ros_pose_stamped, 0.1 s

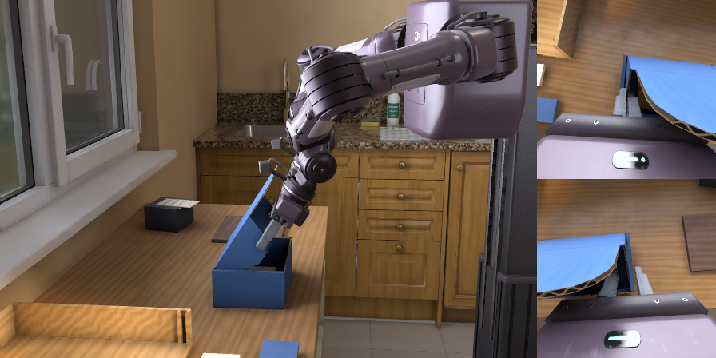R 419 -171 154, 53 -9 -84, -15 -99 1, 30. L 457 38 146, 54 -9 -84, -13 -99 1, 2. Base. Camera 502 1345 588, -4 -97 -23, -100 5 -1
right_pose: {position: {x: 0.4187, y: -0.1706, z: 0.1536}, orientation: {x: 0.957, y: -0.069, z: 0.281, w: 0.027}}
right_gripper: {position: 0.0301}
left_pose: {position: {x: 0.4566, y: 0.0376, z: 0.1463}, orientation: {x: 0.956, y: -0.062, z: 0.285, w: 0.026}}
left_gripper: {position: 0.0021}
base: {forward: 0.0000, left: 0.0000, turn_left: 0.000}

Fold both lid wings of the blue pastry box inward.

right_pose: {position: {x: 0.4078, y: -0.1704, z: 0.1704}, orientation: {x: 0.959, y: -0.007, z: 0.280, w: 0.042}}
right_gripper: {position: 0.0331}
left_pose: {position: {x: 0.4567, y: 0.0375, z: 0.1456}, orientation: {x: 0.957, y: -0.062, z: 0.283, w: 0.030}}
left_gripper: {position: 0.0003}
base: {forward: 0.0000, left: -0.0002, turn_left: 0.000}
